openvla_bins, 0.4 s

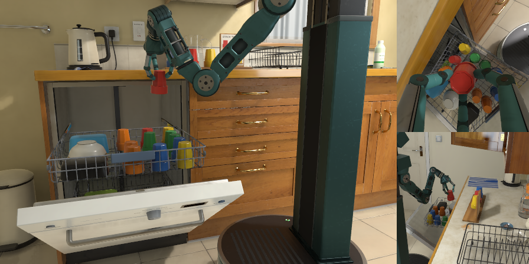R -156 -228 1170, 0 82 57, 37 53 -76, 45, tips 0 -31 152, 28 16 152, -25 15 152. Base. Camera 890, -1 -98 -19

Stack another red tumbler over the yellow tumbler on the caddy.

147 45 151 150 189 160 53 128 128 128 128 128 128 128 128 128 128 128 128
